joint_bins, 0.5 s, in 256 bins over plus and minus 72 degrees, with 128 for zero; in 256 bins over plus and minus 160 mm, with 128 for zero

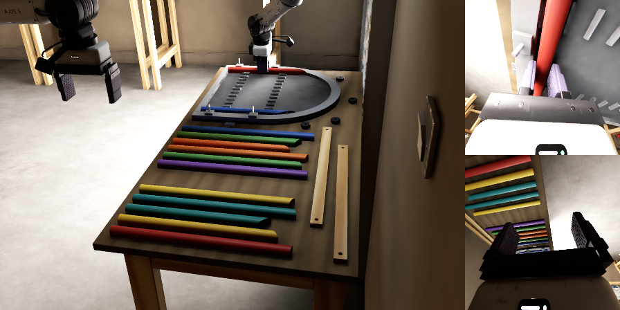R joints 65 7 -85 93 65 -92 84, 443 74 298, 0 0 -100, 0 -100 0, 94. L joints -47 33 -90 66 -56 -49 44, -441 260 35, -15 0 -99, 99 0 -15, 24. Torso joints 619. Base. Camera 1254 589 669, -83 -23 -50, -24 97 -6

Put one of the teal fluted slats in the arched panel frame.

128 128 128 128 128 128 128 255 125 143 130 162 136 116 111 82 128 128 128 128
